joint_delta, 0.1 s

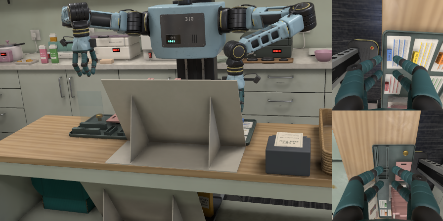R joints 110 56 -100 95 -78 96 39, 492 -276 234, 0 0 -100, -100 -1 0, 16, tips 19 -16 131, 19 16 131, -19 16 131, -19 -17 131. L joints 106 73 -123 131 -98 73 60, 355 261 61, 0 -1 -100, 100 4 0, 21, tips 19 19 131, 19 -19 131, -19 -19 131, -19 19 131. Torso joints 731. Base. Camera 1896 513 555, -90 -31 -30, -30 95 -7

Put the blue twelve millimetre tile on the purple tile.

R500500500500500500500499t500499500i500500500m500500500r500499499 L500505500496497502493501t500500500i500500500m500500500r500500500 B500500500
